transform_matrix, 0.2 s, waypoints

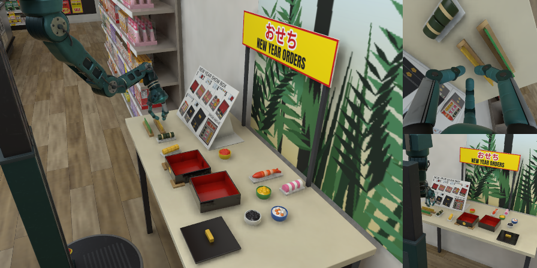R 510 187 75, 10 1 -99, -26 97 -1, 22, tips 0 -19 152, 17 10 152, -17 10 153. Base. Camera 23 -1230 810, 39 78 -49, 89 -46 -2
matrix: -0.961 -0.258 0.101 0.510 -0.258 0.966 0.012 0.187 -0.100 -0.014 -0.995 0.075; gripper: 0.022; thumb: 0.000 -0.019 0.152; index: 0.017 0.010 0.152; middle: -0.017 0.010 0.153
base: 0.000 0.000 0.000

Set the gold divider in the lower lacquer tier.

matrix: -0.920 -0.391 0.008 0.508 -0.391 0.920 -0.003 0.208 -0.006 -0.006 -1.000 0.065; middle: -0.017 0.010 0.152
